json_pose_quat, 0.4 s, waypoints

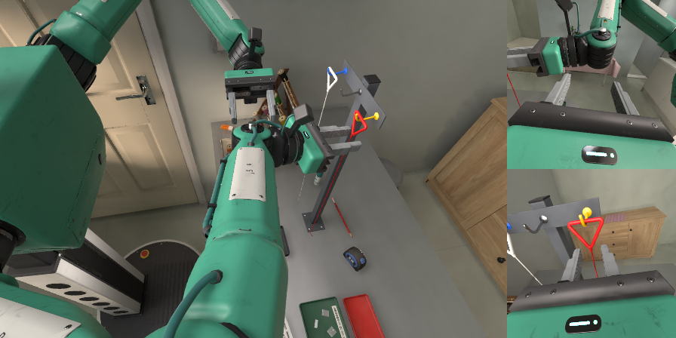R 692 -7 550, 97 19 -17, 19 -98 -1, 33. L 506 68 562, -2 -99 -11, -100 2 -2, 70. Camera 461 -351 934, 6 60 -80, 99 -11 0
{"right": {"position": [0.692, -0.007, 0.550], "rotation": [0.067, -0.762, -0.070, -0.640], "gripper": 0.033}, "left": {"position": [0.506, 0.068, 0.562], "rotation": [0.471, 0.517, -0.539, 0.470], "gripper": 0.070}}

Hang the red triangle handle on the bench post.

{"right": {"position": [0.668, -0.012, 0.550], "rotation": [0.068, -0.762, -0.068, -0.640], "gripper": 0.065}, "left": {"position": [0.506, 0.069, 0.562], "rotation": [0.474, 0.516, -0.537, 0.470]}}
